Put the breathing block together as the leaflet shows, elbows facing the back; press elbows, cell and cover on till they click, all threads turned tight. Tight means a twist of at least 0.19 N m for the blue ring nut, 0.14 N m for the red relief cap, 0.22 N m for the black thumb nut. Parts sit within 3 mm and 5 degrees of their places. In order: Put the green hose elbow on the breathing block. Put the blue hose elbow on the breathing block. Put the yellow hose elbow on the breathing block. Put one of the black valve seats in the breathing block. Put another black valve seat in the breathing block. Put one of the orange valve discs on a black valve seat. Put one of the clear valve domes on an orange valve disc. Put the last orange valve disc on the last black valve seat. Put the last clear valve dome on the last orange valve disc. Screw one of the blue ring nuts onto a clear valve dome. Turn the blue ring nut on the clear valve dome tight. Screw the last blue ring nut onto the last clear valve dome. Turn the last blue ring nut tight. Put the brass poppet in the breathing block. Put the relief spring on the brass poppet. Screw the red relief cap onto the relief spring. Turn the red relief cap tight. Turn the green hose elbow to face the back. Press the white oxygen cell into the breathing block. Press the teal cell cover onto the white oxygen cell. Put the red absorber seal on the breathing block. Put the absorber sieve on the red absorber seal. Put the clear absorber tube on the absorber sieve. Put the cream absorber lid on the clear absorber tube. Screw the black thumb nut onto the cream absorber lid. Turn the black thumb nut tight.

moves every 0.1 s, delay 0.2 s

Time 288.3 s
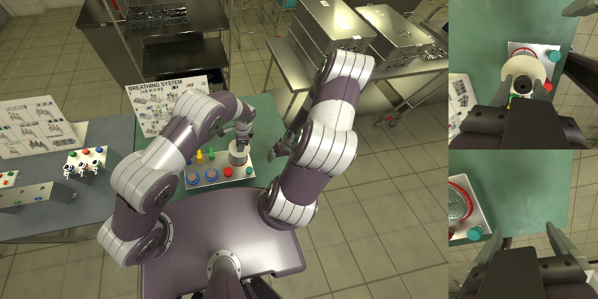C562 R565687336501600500598499519094e561560326 L517675348500600500516500401046e486569307

L500499499499442500500
L500499499499441500500
L500499499500441500500
L499499499500442499500
L499499498500442499500
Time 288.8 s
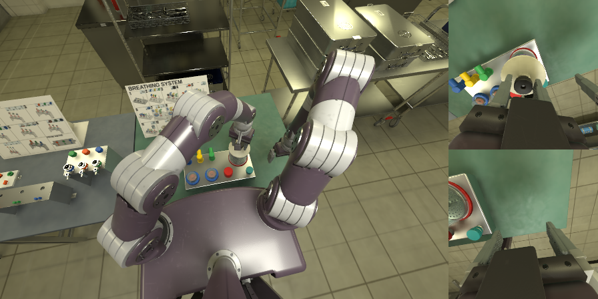C562 R565687336501600500598499519094e561560326 L517675348500600500595500468046e486569307

L499499498499442500500
L500499499499442500500
L500500500500442499500
L499500499500442499500
L499499499500442500500
